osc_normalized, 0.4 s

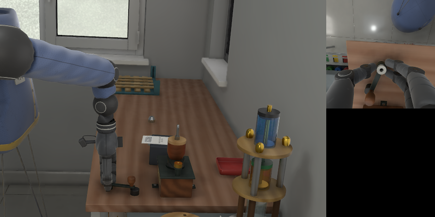R 521 -331 26, 5 1 -100, -12 99 0, 21, tips 0 -22 176, 15 21 177, -15 22 177. Base. Camera 703 -1702 737, -1 95 -31, 100 3 6

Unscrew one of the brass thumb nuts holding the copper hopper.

[0.006, 0.001, 0.148, 0.004, 0.002, 0.079, 0.52, 0.000, -0.041, -0.001, 0.000, 0.034, -0.001, 0.000, 0.041, -0.001, 0.000, 0.000, 0.000]
